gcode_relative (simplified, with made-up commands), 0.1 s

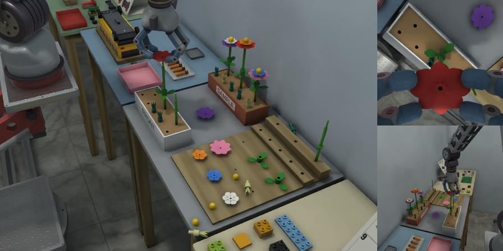R 601 -266 229, -1 1 -100, 70 -71 -2, 40, tips 18 -28 131, 18 28 131, -18 27 131, -18 -27 131. Base. Camera 282 -1105 734, 33 69 -64, 90 -43 0

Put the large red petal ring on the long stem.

G91 G1 X0.0 Y-0.3 Z-0.4 A0.0 B0.0 C0.0 S25.0
